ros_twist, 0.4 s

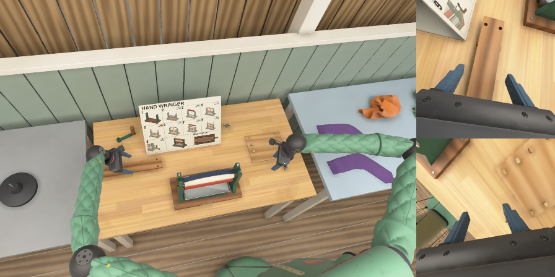R 626 -166 160, 1 16 -99, 87 -50 -7, 66. L 825 545 66, -4 -59 -80, -100 6 0, 82. Base. Camera 222 437 1462, 42 -21 -89, -27 -96 10

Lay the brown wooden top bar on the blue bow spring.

right_twist: {linear: {x: 0.001, y: -0.197, z: -0.127}, angular: {x: -0.26, y: 0.04, z: -0.26}}
right_gripper: {position: 0.066}
left_twist: {linear: {x: 0.000, y: 0.000, z: 0.000}, angular: {x: 0.00, y: 0.00, z: 0.00}}
left_gripper: {position: 0.082}
cmd_vel: {linear: {x: 0.000, y: 0.000}, angular: {z: 0.000}}
